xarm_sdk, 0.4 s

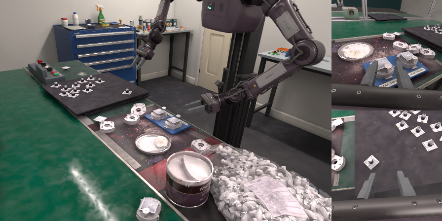R 425 -287 152, 66 12 -74, 18 -98 0, 42. L 367 190 88, 92 -30 -25, -31 -95 0, 35. Base. Camera 949 965 557, -46 -77 -45, -87 49 5
right.set_servo_cartesian([425.2, -286.6, 152.1, -179.9, -41.9, 10.0])
right.set_gripper_position(323)
left.set_servo_cartesian([367.0, 190.3, 88.2, 178.9, -75.3, -16.9])
left.set_gripper_position(272)
base.move(0.0, 0.0, 0.0)

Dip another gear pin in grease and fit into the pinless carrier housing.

right.set_servo_cartesian([425.7, -286.2, 152.1, -179.9, -41.9, 10.0])
left.set_servo_cartesian([354.1, 221.0, 114.0, 179.7, -52.0, -17.6])
left.set_gripper_position(615)
base.move(0.2, -0.1, 0.0)
